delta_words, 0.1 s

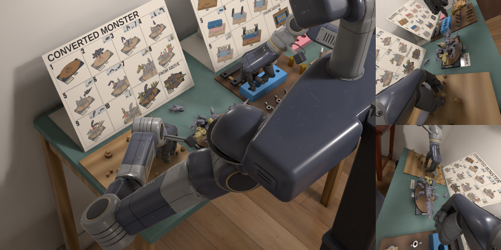R 207 1230 1294, 0 100 0, -98 0 -20, 0, tips 21 44 80, 18 47 124, 6 43 74, -10 40 66, -22 39 59. L -38 1305 1099, 0 100 -2, -25 -2 -97, 16, tips 15 -31 125, 23 -62 125, 6 -63 125, -10 -41 66, -21 -39 59. Base. Camera 1345, 1 73 68, 100 -1 0

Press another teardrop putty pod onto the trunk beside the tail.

R right 0t500500500i500500500m500500500r500500500l501500500 L right 1 down 10 away 1 tipaway 0 close 1t500499500m500500500r500500500l500500500 B500500500
